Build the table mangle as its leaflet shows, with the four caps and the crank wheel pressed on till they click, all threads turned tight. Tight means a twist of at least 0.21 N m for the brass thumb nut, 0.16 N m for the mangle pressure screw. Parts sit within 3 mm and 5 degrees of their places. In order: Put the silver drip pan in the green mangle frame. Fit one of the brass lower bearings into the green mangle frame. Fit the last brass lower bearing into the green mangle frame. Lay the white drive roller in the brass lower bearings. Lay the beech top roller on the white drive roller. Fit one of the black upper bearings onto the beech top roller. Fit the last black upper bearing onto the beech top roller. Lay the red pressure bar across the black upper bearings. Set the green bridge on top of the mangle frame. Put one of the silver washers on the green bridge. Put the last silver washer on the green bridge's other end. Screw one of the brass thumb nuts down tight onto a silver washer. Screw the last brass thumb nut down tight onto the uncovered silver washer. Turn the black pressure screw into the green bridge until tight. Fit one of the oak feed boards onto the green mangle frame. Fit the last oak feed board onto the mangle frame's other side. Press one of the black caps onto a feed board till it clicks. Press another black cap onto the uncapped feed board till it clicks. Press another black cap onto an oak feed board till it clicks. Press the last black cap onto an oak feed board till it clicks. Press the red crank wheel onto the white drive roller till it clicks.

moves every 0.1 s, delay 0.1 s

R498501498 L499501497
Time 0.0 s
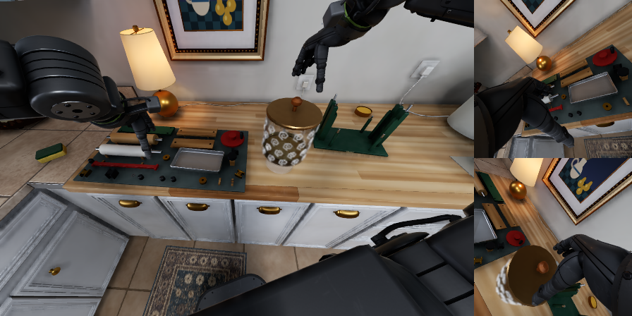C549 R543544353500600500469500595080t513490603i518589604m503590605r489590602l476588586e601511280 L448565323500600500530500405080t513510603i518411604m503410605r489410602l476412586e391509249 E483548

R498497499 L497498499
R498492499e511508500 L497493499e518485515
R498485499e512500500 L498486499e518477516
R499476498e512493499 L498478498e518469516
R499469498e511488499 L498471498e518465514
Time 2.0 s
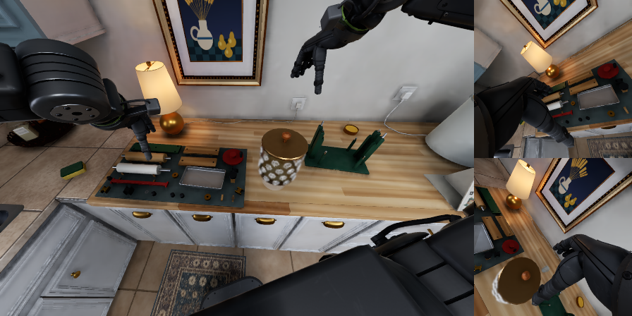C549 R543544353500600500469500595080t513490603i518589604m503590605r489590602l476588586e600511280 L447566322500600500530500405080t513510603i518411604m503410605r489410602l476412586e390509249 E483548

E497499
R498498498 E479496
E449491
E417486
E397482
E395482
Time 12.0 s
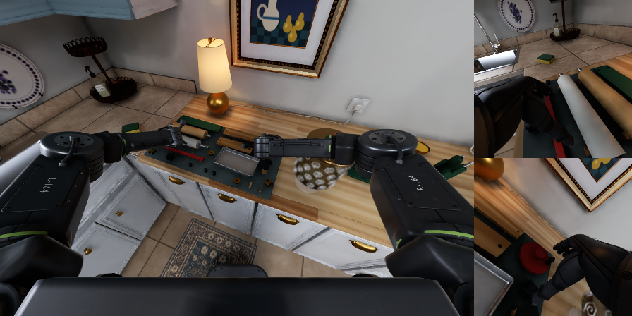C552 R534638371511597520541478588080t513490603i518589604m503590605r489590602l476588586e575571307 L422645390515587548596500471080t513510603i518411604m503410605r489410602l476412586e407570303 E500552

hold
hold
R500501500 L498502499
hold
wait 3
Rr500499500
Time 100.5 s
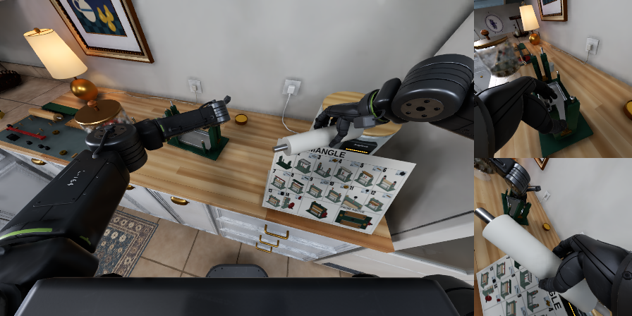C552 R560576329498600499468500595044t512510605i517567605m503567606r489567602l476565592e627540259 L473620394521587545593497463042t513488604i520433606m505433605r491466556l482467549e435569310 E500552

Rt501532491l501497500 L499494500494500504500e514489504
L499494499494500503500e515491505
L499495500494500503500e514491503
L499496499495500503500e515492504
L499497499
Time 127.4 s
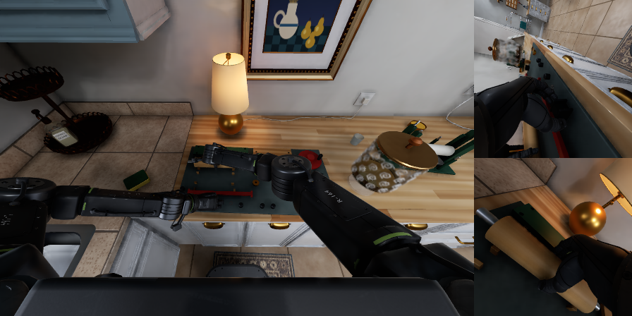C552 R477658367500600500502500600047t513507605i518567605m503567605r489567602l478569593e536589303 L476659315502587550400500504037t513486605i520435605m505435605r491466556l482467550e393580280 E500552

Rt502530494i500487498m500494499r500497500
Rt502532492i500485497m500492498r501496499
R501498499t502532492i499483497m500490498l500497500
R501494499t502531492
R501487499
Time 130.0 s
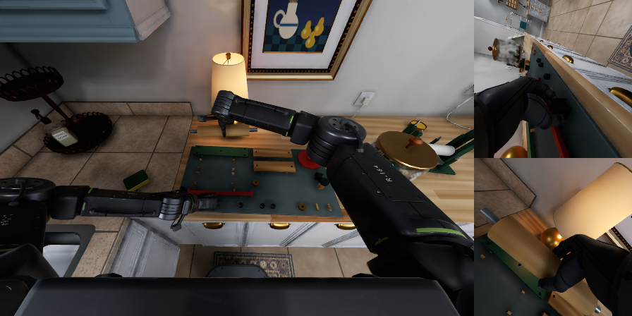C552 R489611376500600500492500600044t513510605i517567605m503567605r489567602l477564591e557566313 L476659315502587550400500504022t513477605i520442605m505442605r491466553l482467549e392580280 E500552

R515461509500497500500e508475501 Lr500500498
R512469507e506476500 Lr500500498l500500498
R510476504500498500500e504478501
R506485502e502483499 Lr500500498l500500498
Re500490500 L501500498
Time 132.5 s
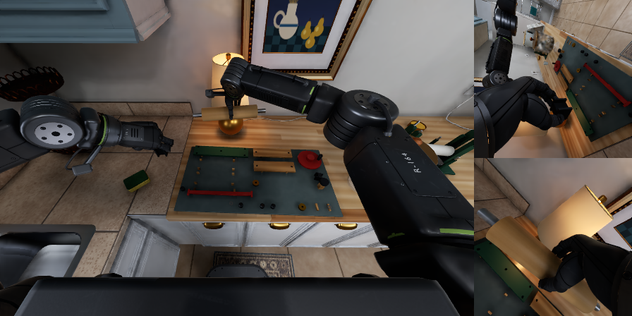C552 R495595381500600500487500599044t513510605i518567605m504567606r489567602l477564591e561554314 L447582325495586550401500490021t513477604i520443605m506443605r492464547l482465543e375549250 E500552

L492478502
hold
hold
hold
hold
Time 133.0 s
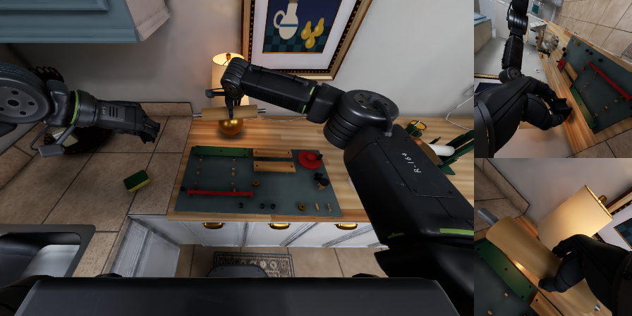C552 R495595381500600500487500599044t513510605i518567605m504567606r489567602l477564591e561554314 L443572327494587550401500488021t513477604i520443605m506443605r492464547l482465543e375548249 E500552

hold
hold
Lt502485496l500499500
R502499497
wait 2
Rt500531492i499483497l500498500
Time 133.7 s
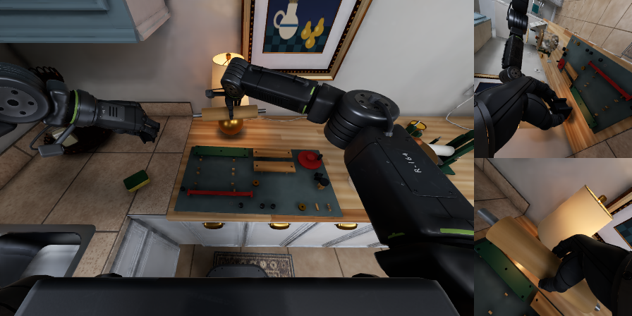C552 R495595380500600500487500599044t513510605i518567605m504567606r489567602l477564591e562554314 L443572327494586550401500488021t514477604i520443605m506443605r492464547l481465543e375548249 E500552

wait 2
B500499500
B501495499
L502500498 B502489498
B503483497
B504477495
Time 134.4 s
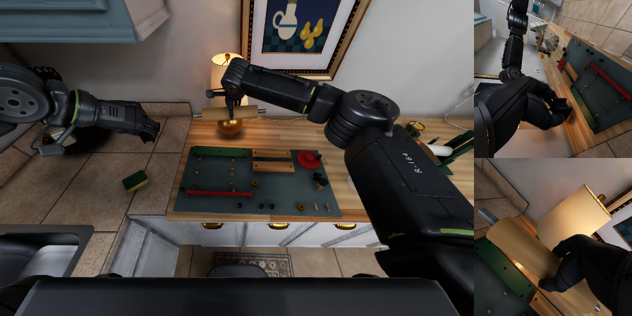C552 R495595380500600500487500599044t513510605i518567605m504567606r489567602l477564591e563554314 L443572327494586550401500488021t514477604i520443605m506443605r492464547l481465543e376548250 E500552

B504471494
B505466493
B506461492
B507457491
B508452491
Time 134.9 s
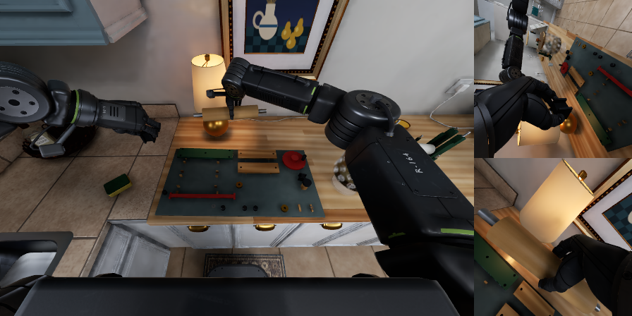C552 R495595380500600500487500599044t513510605i518567605m504567606r489567602l477564591e563554314 L443572327494586550401500488021t514477604i520443605m506443605r492464547l481465543e375548250 E500552

B508447490
B508443489
R503499498 B509440488
B510437487
B510435487
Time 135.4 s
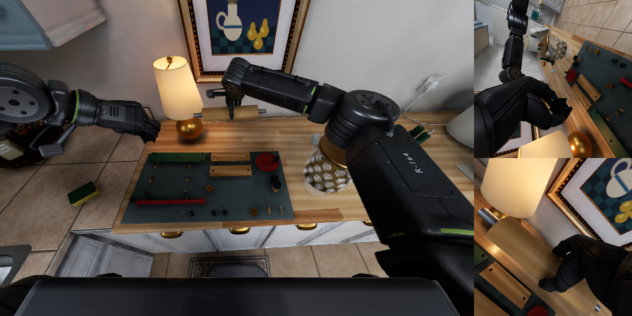C552 R495595380500600500487500599044t513510605i518567605m504567606r489567602l477564591e563554314 L443572327494586550401500488021t514477604i520443605m506443605r492464547l481465543e375548249 E500552

B510433486
B511430486
B511429486
B511428486
B511427485
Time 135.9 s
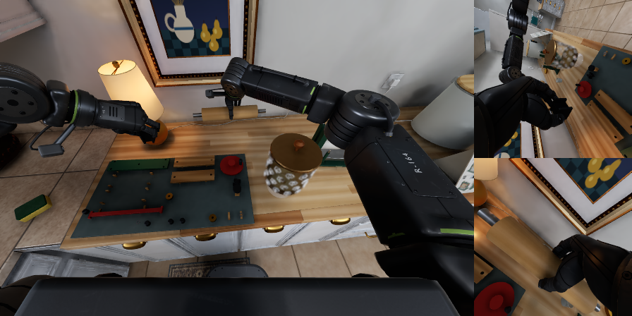C552 R494595380500600500487500599044t513510605i518567605m504567606r489567602l477564591e561553313 L443572326494587550401500488021t514477604i520443605m506443605r492464547l481465543e373548248 E500552

B511428485
B510429486
B510431487
B510433487
B510434486
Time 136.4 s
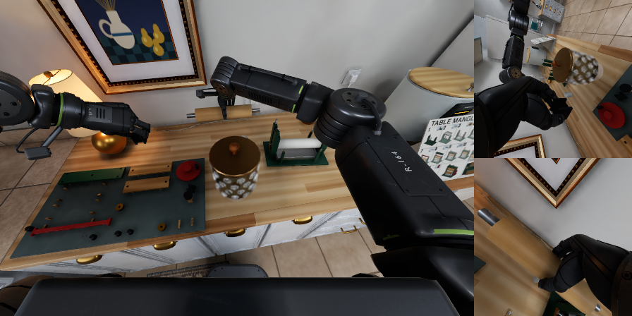C552 R487594380500600500487500599044t513510605i518567605m504567606r489567602l477564591e549553315 L436572326494586550401501488021t514477604i520443605m506443605r492464547l481465543e367550245 E500552

B510435487
B510438488
B509443489
Rt501531492 B508447490
B507451490
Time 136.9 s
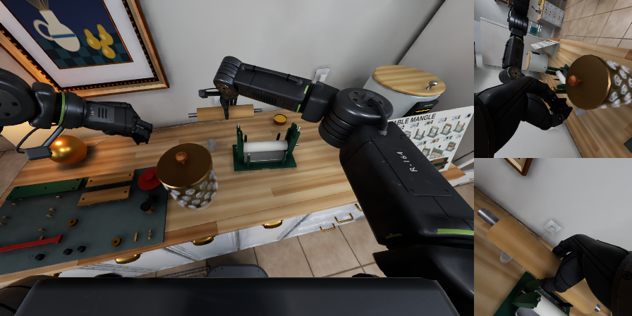C553 R490595378500600499487501599044t513510605i518567605m504567606r489567602l477564591e555551310 L438572324494587549401500488021t514477604i520443605m506443605r492464547l481465543e370549240 E500552

B507455491
B506460491
B506464492
B506469494
B504476496
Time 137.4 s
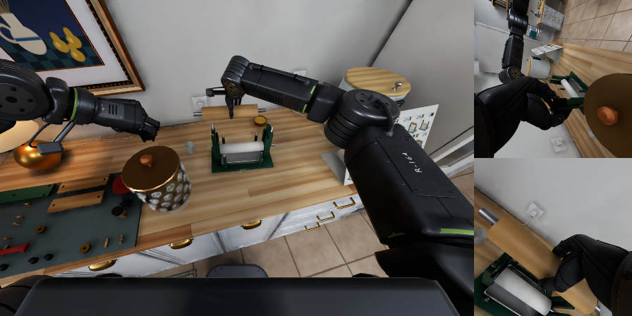C552 R494594381499600500487500599044t513510605i518567605m504567606r489567602l477564591e559552314 L442571327493587550401499488021t514477604i520443605m506443605r492464547l481465543e373546250 E500552

B503482497
B502488497
B501493498
hold
hold
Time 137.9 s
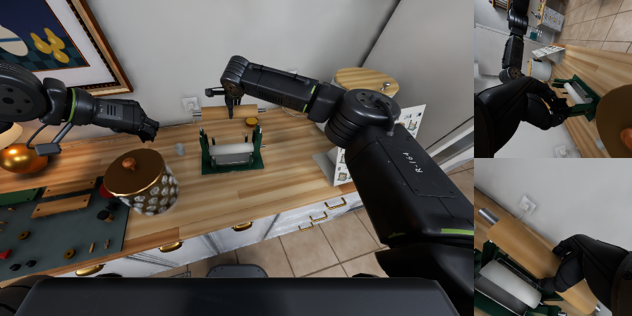C552 R495594380500600500487500599044t513510605i518567605m504567606r489567602l477564591e561552315 L443571327494586550401500488021t514477604i520443605m506443605r492464547l481465543e374547250 E500552

Lt500485496
hold
hold
hold
hold
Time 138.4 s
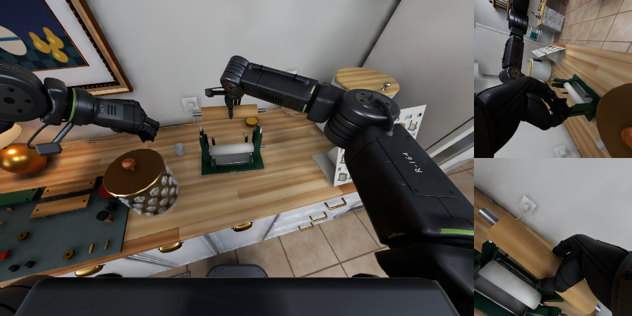C552 R495594380500600500487500599044t513510605i518567605m504567606r489567602l477564591e562552314 L443571326494586550401500488022t513478604i520443605m506443605r492464547l481465543e375547249 E500552

hold
hold
hold
hold
hold
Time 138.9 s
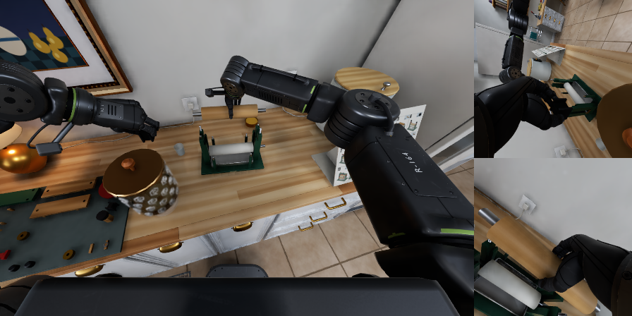C552 R495594380500600500487500599044t513510605i518567605m504567606r489567602l477564591e562552314 L443571327494587550401500488022t513478604i520443605m506443605r492464547l481465543e375547249 E500552

hold
R502486496
R501479495500499500500e502483498
R501496493e501490500
R501524493500499501500e503506500
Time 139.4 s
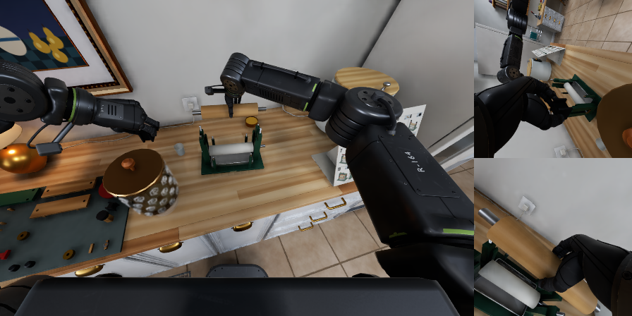C552 R495591380500600500487500599044t513510605i518567605m504567606r489567602l477564591e562550314 L443571327494586550401500488022t513478604i520443605m506443605r492464547l481465543e375547249 E500552

R501545494500499501500e502520500
R502552496e501530499
R502545497
R502533497
R501519497
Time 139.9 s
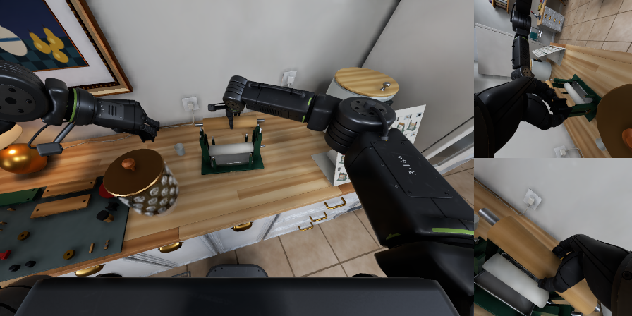C552 R495607378499600500486500599044t513510605i518567605m504567606r489567602l477564591e563557314 L443572327494586550401500488022t513478604i520443605m506443605r492464547l481465543e375547249 E500552

hold
hold
hold
hold
hold
hold
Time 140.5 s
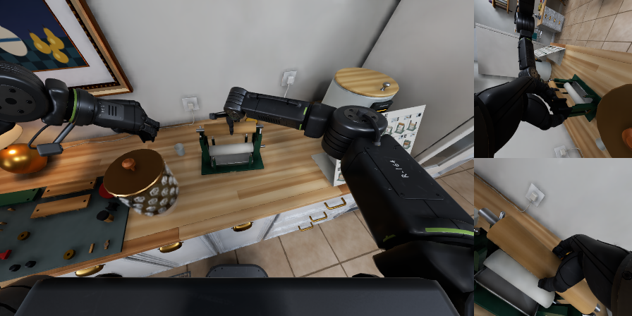C552 R495613378499600500486500599044t513510605i518567605m504567606r489567602l477564591e563560314 L443572327494586550401500488022t513478604i520443605m506443605r492464547l481465543e375547249 E500552

Rt499531492m500491498r500495499
R501496498
hold
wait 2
R502505500500499500500
R502513501500498500500 Lt502485496
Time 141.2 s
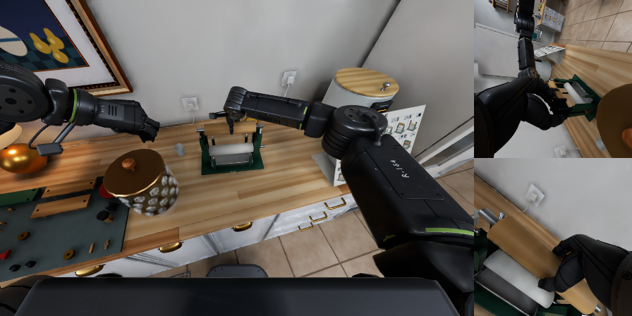C552 R495612378499600500486500599044t513510605i517567605m503567606r489567602l477564591e563560314 L443572327494586550401500488022t513478604i520443605m506443605r492464547l481465543e375547249 E500552

R502518500
R501519500
R501524499
R501530498
R501533498
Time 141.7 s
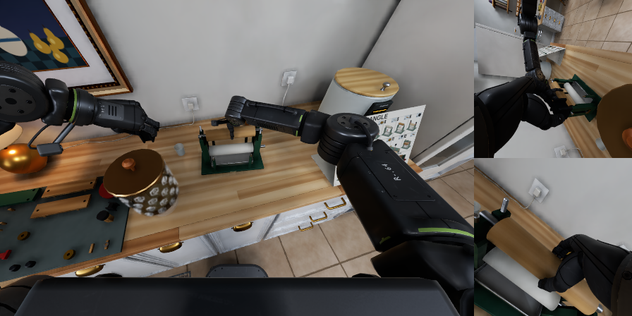C552 R495621379499600500484500599044t513510605i517567605m503567606r489567602l477564591e562565313 L443572327494586550401500488022t514478604i520443605m506443605r492464547l481465543e375547249 E500552

R501531498
R502524498e494512498
R501516498e495507499
R501508498e495505500
R501502498e497502500
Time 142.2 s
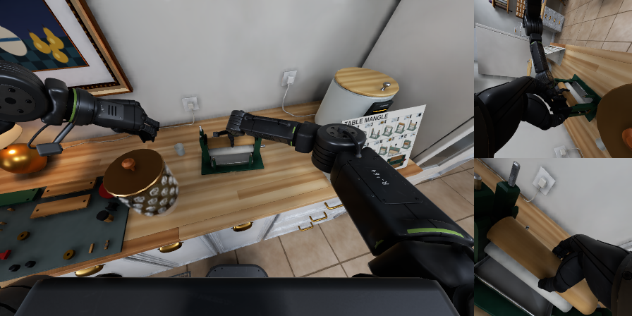C552 R495633379500600500484500599044t513510605i517567605m503567606r489567602l477564591e560571312 L443571327494586550401500488022t514478604i520443605m506443605r492464547l481465543e375546249 E500552

Re498500500
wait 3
R501500499t499516498i500492499m501495499r500498500l500499500
Rt501500500i500499500m500499500r500499500l501500500
Rt500499500i500501500m500501500r500501500l500501500
Rt500499500i500502500m500502500r500502500l500502500
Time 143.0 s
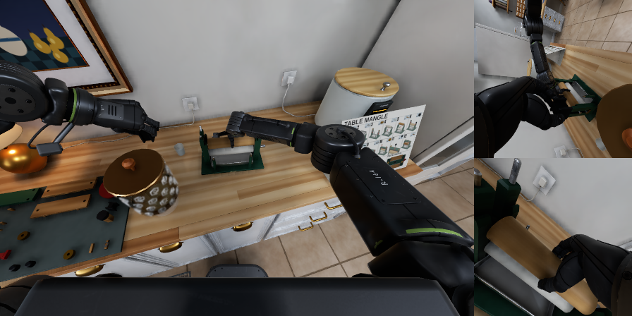C552 R495633379499600500484500599045t513509605i517567605m503567606r489567602l477564591e559571312 L443571327494586550401500488022t514478604i520443605m506443605r492464547l481465543e375547249 E500552

Rt500499500i500502500m500503500r500503500l500503500
Rt500498500i500503500m500503500r500503500l500504500
Rt500493500i500508500m500508500r500508500l500511500
Rt499495500i500507500m500506500
Ri500504500r500505500
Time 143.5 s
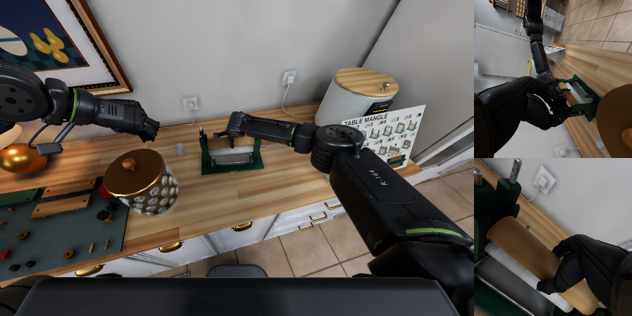C552 R495634379499600500484500599054t513505605i517572606m503572606r489572602l477571592e559571312 L443572327494586550401500488022t514478604i520443605m506443605r492464547l481465543e375547250 E500552

Rt499500500l500502499
hold
hold
hold
Rt500501500 Lt500485496m499509496
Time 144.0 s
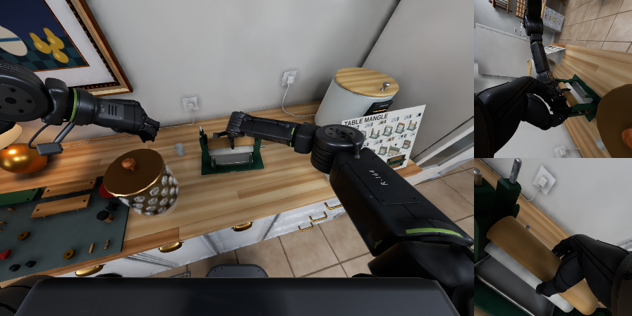C552 R495634379499600500484500599061t512502605i517576605m503576606r489576602l478575592e559571312 L443571327494586550401500488022t514478604i520443605m506443605r492464547l481465543e375547250 E500552

hold
hold
hold
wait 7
R502495499
R502487499 Lm500508498
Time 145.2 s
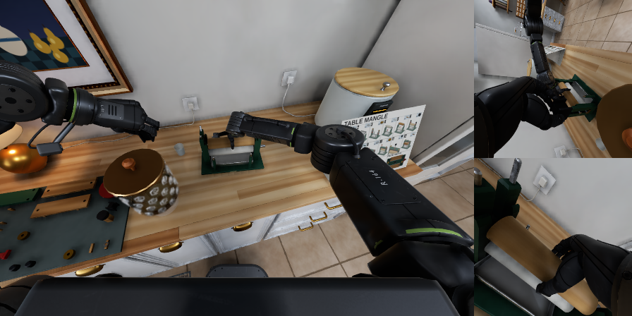C552 R495634379499600500484500599060t512503605i517576605m503576606r489576602l478575592e559571312 L443571327494586550401500488021t513478605i520443605m505444605r492464547l481465543e375547250 E500552

R501477499
R501467498
R501461498 L508499503
R502457499e504478504 L519499510
R506457497e510476502 L533500520
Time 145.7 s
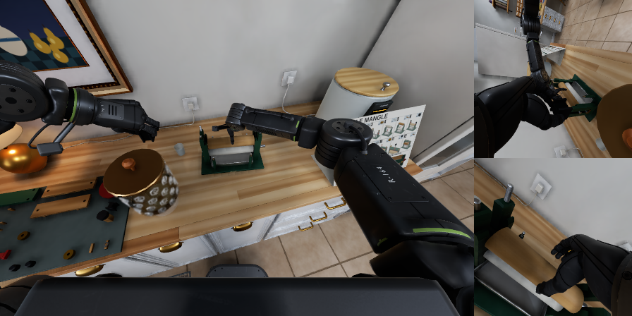C552 R495624379499600500484500599060t512503605i517576605m503576606r489576602l478575592e561567313 L443571327494586550401500488022t513478605i520443605m506444605r492464547l481465543e375546250 E500552

R514457494e517475501 L546500528
R527461488500499500500 L555499533501501500500
R542467481500498500500 L559499535
R554475475500497500500 L561499535
R561483472 L561499535e544478556
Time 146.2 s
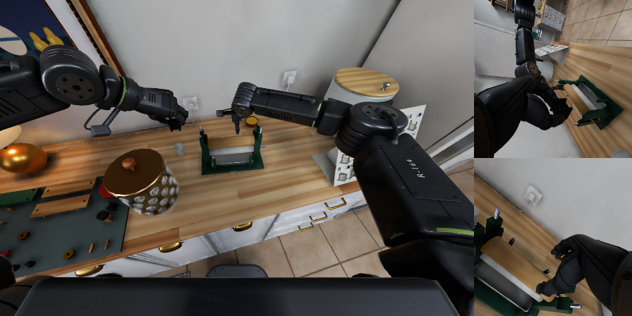C552 R502607376499600501483499599060t512503605i517576605m503576606r489576602l478575592e572557312 L461572339494587550401499488022t513478605i520443605m506444605r492464547l481465543e383536270 E500552

R563490471499497500500 L560499535e548481552
R564495470499497500500 L559499535e551484548
R564500470499497500500 L559499536502501500500
R564504471499497500500e555499460 L559499536
R562509471e550499458 L559499536
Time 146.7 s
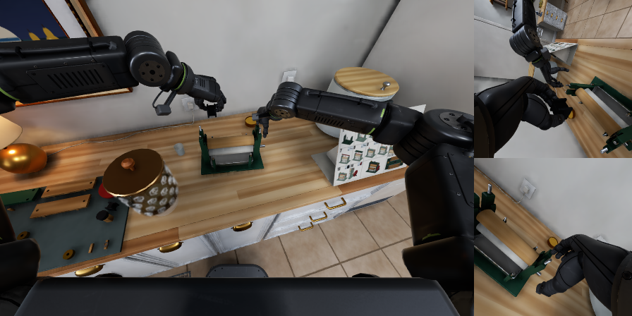C552 R527603365499600501479499598060t512503605i517576605m503576606r489576602l478575592e598555301 L484571355494587550401499489022t513478605i520443605m506444605r492464547l481465543e402529292 E500552

R560513472499497500500 L559498536
R552515475 L558501536e563506531
R541514480 L557505535e564509527
R527510486499499499500 L553515533502501499500e563516524
R514505492 L548529530
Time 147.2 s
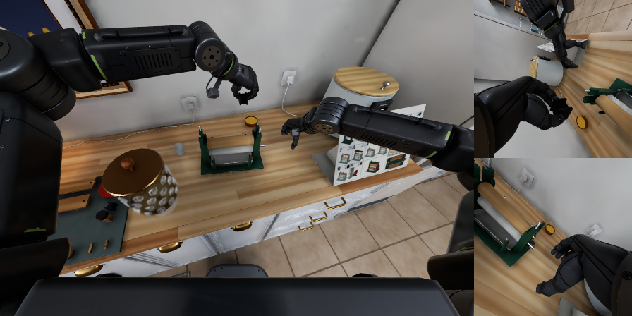C552 R550607355499600501476499597060t512503605i517576605m503576606r489576602l478575592e615555284 L509572371494586550401499489022t513478605i520443605m506444605r492464547l481465543e427529306 E500552

L537543524
L525554517
L514561510e523535507
L506563504
L502557500
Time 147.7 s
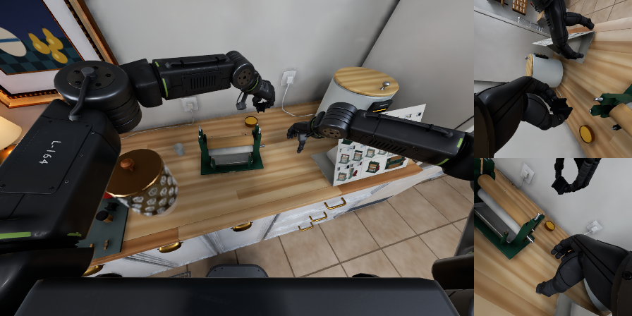C552 R554609353499600500475500597060t512503605i517576605m503576606r489576602l478575592e617556281 L524590381494586551400499490022t513478605i520443605m506444605r492464547l481465543e445542312 E500552

L500546498501500500500
L499531498
L498516498
L498507498
hold
